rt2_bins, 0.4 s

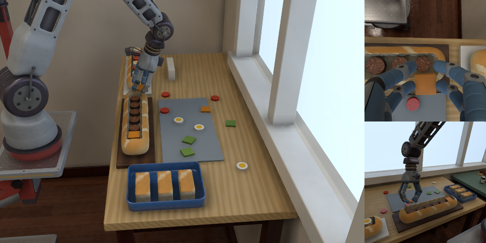R 607 278 121, -35 14 -93, 0 99 15, 25, tips 18 -20 147, 18 20 146, -18 25 147, -18 -25 147. Base. Camera 651 -1032 779, 8 84 -54, 100 -9 0

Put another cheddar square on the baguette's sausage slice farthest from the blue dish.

0 105 126 109 146 126 127 204 128 128 128 128 128 128 128 128 128 128 128 128 128 128 128
